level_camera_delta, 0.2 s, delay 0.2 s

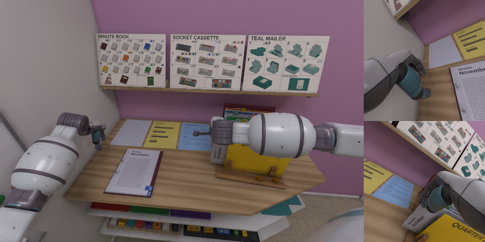R 164 523 640, 7 94 33, 20 -34 92, 0, tips 20 53 151, 33 62 152, 11 70 155. L -430 577 649, -1 100 6, 25 6 -97, 52, tips 21 -22 153, 30 -94 154, 6 -95 154. Base. Head -26 34. Camera 735, 0 56 83, 100 0 0

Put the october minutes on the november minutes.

R437500513500500500500t506523491i499496498m497481490 L500502500500500500501t500500500i500500500m500500500 B500500500
